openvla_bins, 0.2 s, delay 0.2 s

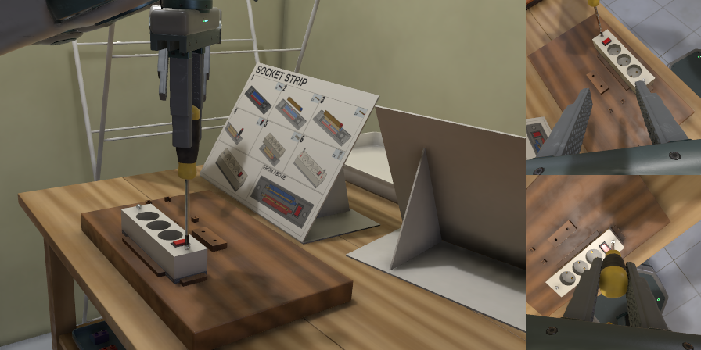R -103 -55 800, -4 95 32, -24 30 -92, 29. L -139 -145 1026, 1 92 -38, -100 -2 -8, 56. Base. Camera 463, 5 -95 -32

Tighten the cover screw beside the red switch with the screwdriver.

128 128 128 131 56 104 37 128 128 128 128 128 128 112 128 128 128
